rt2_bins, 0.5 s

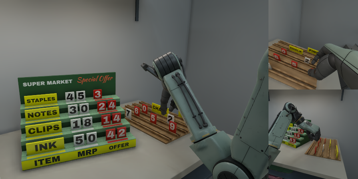R 531 1 112, 36 5 -93, 31 -95 6, 10, tips 20 36 149, 21 77 150, 8 53 89, -14 49 79. Base. Camera -169 424 416, 90 -35 -27, -36 -93 3

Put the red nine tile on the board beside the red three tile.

0 121 111 105 138 122 113 232 128 128 128 128 128 128 128 128 128 128 128 128 128 128 128
